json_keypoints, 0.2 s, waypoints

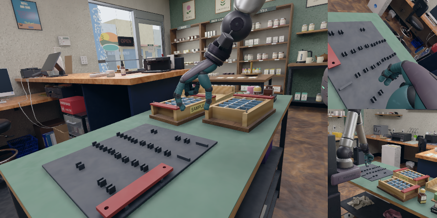R 444 164 155, -1 0 -100, 93 37 -1, 55, tips 15 12 124, 24 81 125, 7 82 125, -9 40 66, -21 39 60. Base. Camera 178 621 291, 62 -74 -26, -78 -63 -8
{"arm": {"points": [444.7, 164.1, 274.7, 409.3, 150.4, 155.0, 478.4, 178.4, 154.5], "thumb": [14.9, 11.9, 124.1], "index": [23.6, 81.3, 124.9], "middle": [6.8, 81.8, 125.0], "ring": [-9.5, 39.7, 65.7], "little": [-21.1, 39.0, 59.9]}, "base": [0.0, 0.0, 0.000]}

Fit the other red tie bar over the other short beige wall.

{"arm": {"points": [445.0, 212.9, 274.9, 409.0, 201.5, 155.0, 480.7, 223.4, 154.9], "thumb": [15.2, 11.5, 124.2], "middle": [6.8, 81.9, 125.0], "ring": [-9.5, 39.7, 65.8], "little": [-21.0, 39.0, 60.0]}, "base": [0.1, 0.0, 0.000]}
